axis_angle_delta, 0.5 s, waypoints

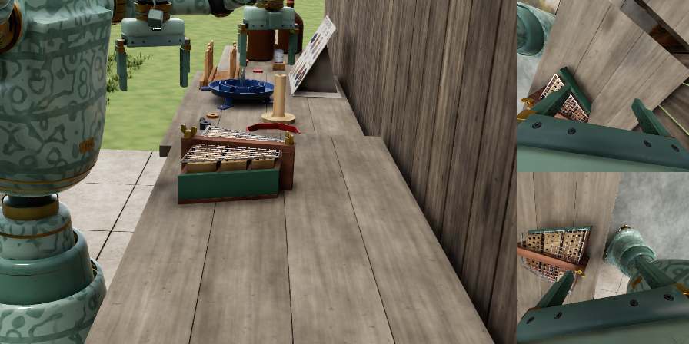R 349 -69 232, 0 0 -100, -75 -66 0, 110. L 480 275 232, 0 -1 -100, 81 59 0, 110. Base. Camera 911 -1284 518, -26 91 -33, 96 28 4

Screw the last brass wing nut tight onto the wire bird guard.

done
